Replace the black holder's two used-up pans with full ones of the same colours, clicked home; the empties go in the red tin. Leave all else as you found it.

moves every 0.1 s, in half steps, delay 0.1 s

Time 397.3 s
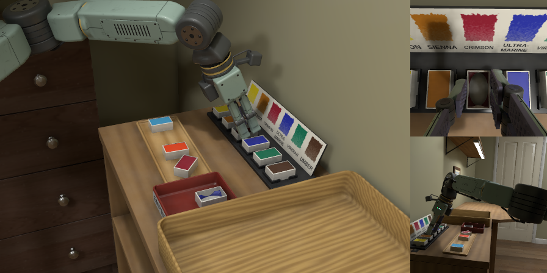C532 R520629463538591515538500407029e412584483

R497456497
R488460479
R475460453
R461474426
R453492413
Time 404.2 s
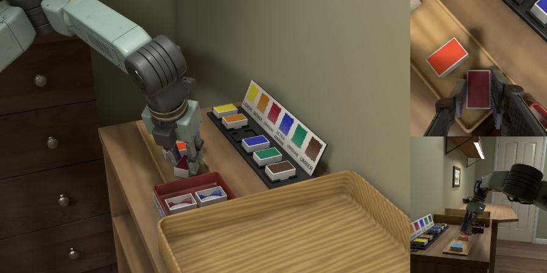C532 R490631432515592537593500463029e419572475

hold
hold
R500484500
R501468503500502500500
R512452513500510500500
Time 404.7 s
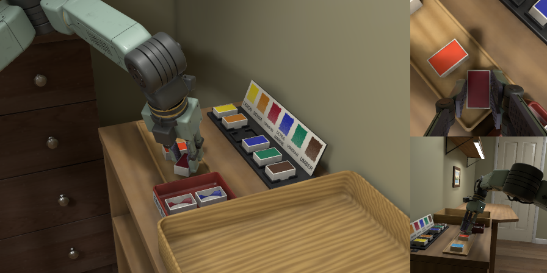C532 R490627432515592537593500462029e418570475

R527448527500520500500
R545464546500534500500
R562488563500548500500
R571502570501554498500
R572504573501556498500
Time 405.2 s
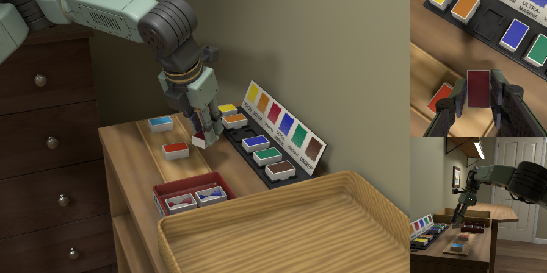C532 R503620446526592529574500433029e413573479

R569502569501554498500
R567504569501552498500
R556514556501544498500
R543522541501534498500
R524528521501518498500
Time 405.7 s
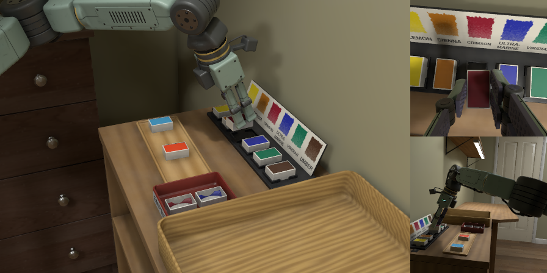C532 R518623462536592516540500408029e412582482

R510530508501506498500
R502520501
hold
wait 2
R500502500
R500504500
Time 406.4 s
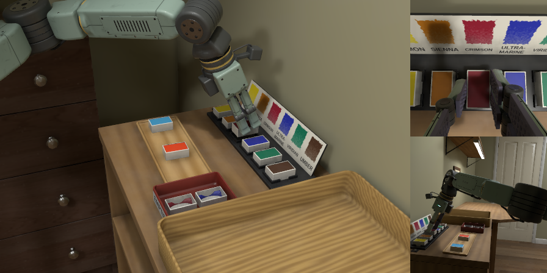C532 R519627463537591515538500407029e412584483

R500506500
R500508500
R500510500
R500512500
R500512500
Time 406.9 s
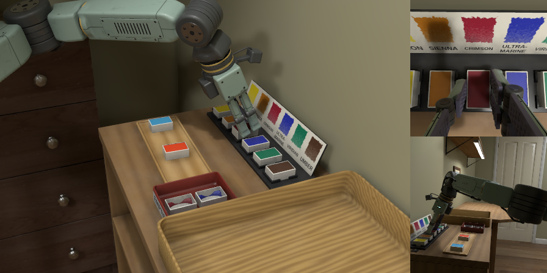C532 R519629463537591515538500407029e412585483

R500512500
R500516500
R500520500
R500524500
R500530500
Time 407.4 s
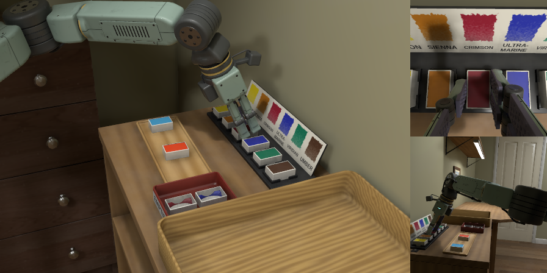C532 R519630462539591516538500407029e412586483

R500534500
R500538500
R500542500
R500548500
R500552500
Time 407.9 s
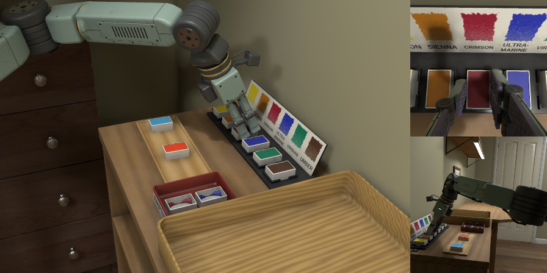C532 R519630462540590516538500408029e411586484

R504506501499500502500
R502506501498500506500
hold
hold
hold
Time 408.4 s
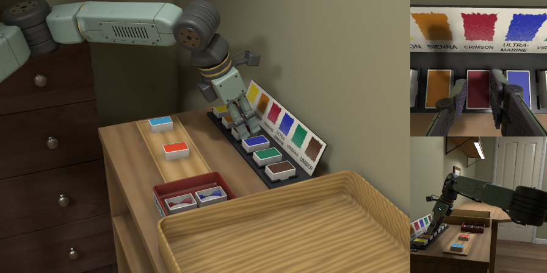C532 R519630462539591516538499408029e411586483

hold
R500500500501500504500
R500496500
hold
hold
R500496500499502502510
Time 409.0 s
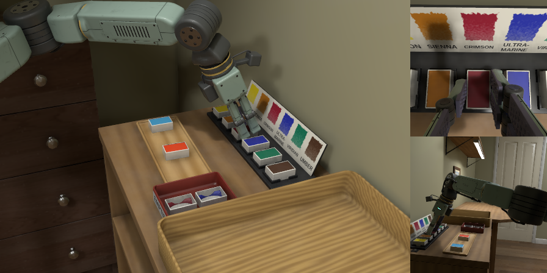C532 R519630462538591515538500408029e412586483

R500496500499502502509
R500498500501500503500
hold
R500496500
R500484500
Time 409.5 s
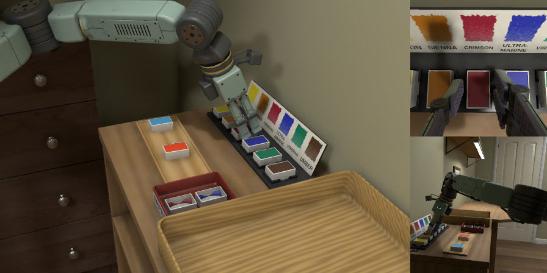C532 R519629463537592515538500407038e412585483

R497466497500500500540
R491448495500500500540
R479432493500500500540
R464424487500500500540
R453422483500500500540
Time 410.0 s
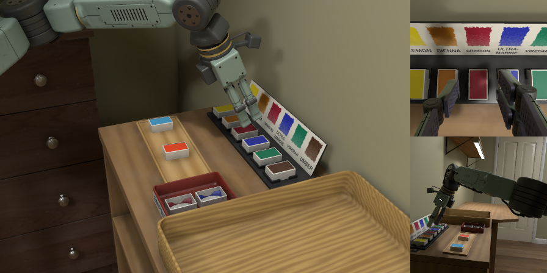C532 R516617461537591516538500407057e409577482

R448426479500500500540
R448432479500500500540
R454440481500500500540
R465452485499500502532
R476466491
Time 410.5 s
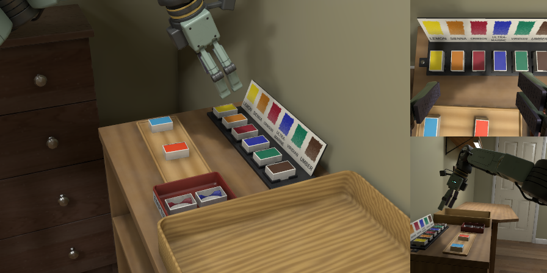C532 R503598456538591516538500407101e401568482

R487484495
R494494498
hold
R500500500
hold
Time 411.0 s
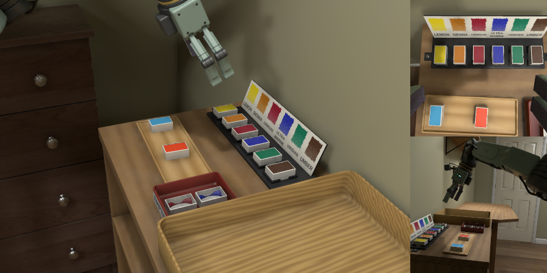C532 R501595455537591516538500407120e400567482

hold
hold
hold
hold
hold
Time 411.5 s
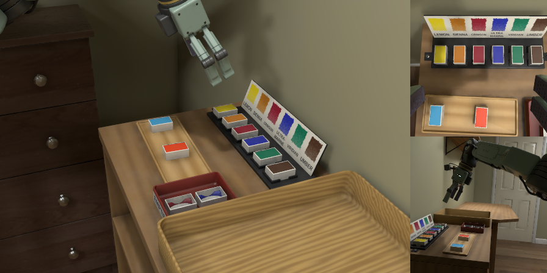C532 R501594455537591516538500407120e400567482

hold
hold
hold
hold
hold
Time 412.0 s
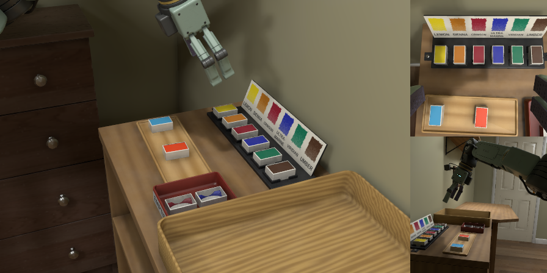C532 R501594455537591516538500407120e400567482

done
